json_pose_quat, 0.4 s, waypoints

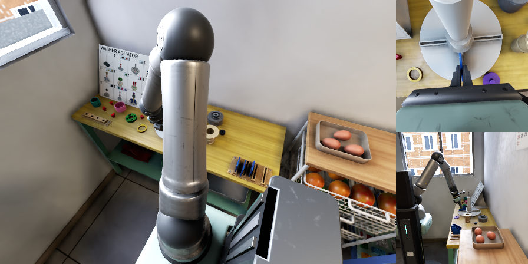R 308 -366 72, -1 -35 -94, -100 0 1, 4. Camera -37 80 712, 25 -58 -77, -92 -40 0
{"arm": {"position": [0.308, -0.366, 0.072], "rotation": [0.129, 0.697, -0.694, 0.124], "gripper": 0.004}}

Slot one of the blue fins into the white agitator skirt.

{"arm": {"position": [0.308, -0.367, 0.063], "rotation": [0.123, 0.696, -0.697, 0.121], "gripper": 0.000}}
